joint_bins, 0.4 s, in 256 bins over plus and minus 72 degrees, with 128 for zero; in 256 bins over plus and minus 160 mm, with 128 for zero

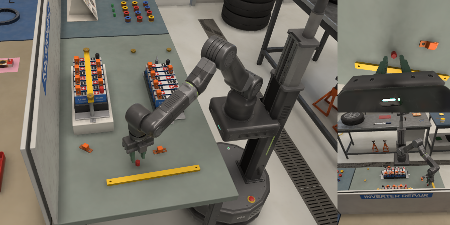R joints -34 52 55 0 72 107, 626 306 40, 0 0 -100, -95 -30 0, 33. Torso joints 407. Base. Camera 765 1121 1067, -21 -70 -68, -97 21 8

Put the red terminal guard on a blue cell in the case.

128 131 131 128 122 128 76 128 128 128 128
